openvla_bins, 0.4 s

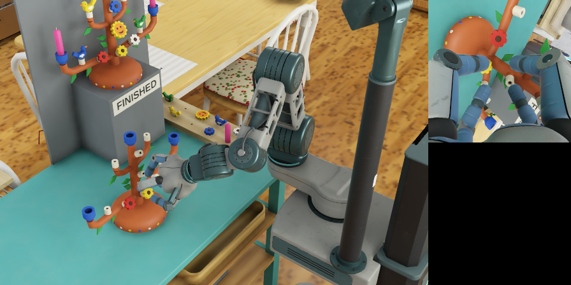R -159 111 1581, -63 25 73, -24 -96 12, 46, tips 0 -33 157, 32 0 158, 0 32 158, -32 0 157. Base. Camera 2072, -1 -79 -62

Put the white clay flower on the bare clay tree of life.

163 85 130 146 122 73 74 128 128 128 128 128 128 128 128 128 128 128 128 128 128 128
